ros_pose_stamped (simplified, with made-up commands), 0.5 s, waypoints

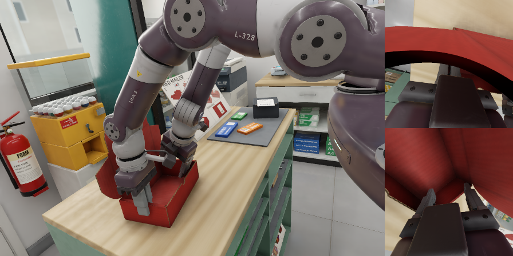R 578 -30 59, 46 -19 -87, 85 -20 49, 72. L 566 159 51, 0 0 -100, 1 -100 0, 9. Base. Camera 239 533 432, 38 -85 -37, -92 -36 -14
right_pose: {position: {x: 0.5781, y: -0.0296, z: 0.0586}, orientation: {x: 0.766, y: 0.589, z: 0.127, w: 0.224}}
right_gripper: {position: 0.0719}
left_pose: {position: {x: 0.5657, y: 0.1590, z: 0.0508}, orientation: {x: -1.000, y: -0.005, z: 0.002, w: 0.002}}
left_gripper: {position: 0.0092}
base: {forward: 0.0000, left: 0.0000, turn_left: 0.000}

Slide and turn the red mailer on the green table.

right_pose: {position: {x: 0.5777, y: -0.0306, z: 0.0566}, orientation: {x: 0.768, y: 0.588, z: 0.125, w: 0.219}}
right_gripper: {position: 0.0725}
left_pose: {position: {x: 0.5646, y: 0.1599, z: 0.0467}, orientation: {x: -1.000, y: -0.010, z: 0.006, w: 0.003}}
left_gripper: {position: 0.0000}
base: {forward: 0.0091, left: -0.0208, turn_left: 0.051}
